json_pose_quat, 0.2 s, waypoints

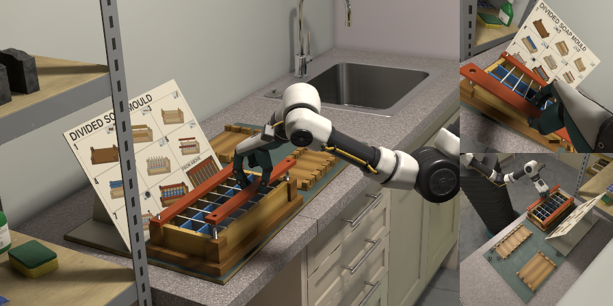R 564 -281 135, 3 -3 -100, 75 -66 4, 22, tips 15 27 124, 24 64 125, 6 64 125, -10 42 56, -22 42 51. Base. Camera 792 1122 815, -12 -91 -39, -99 15 -6
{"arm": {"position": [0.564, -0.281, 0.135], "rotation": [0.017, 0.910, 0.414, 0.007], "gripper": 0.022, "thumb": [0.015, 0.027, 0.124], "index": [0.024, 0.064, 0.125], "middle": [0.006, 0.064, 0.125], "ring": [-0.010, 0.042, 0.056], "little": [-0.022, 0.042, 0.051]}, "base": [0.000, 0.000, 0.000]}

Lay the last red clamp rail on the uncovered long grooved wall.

{"arm": {"position": [0.565, -0.279, 0.129], "rotation": [0.016, 0.910, 0.414, 0.008], "gripper": 0.007, "thumb": [0.017, 0.045, 0.119], "index": [0.023, 0.055, 0.123], "middle": [0.005, 0.055, 0.122], "little": [-0.021, 0.041, 0.052]}}
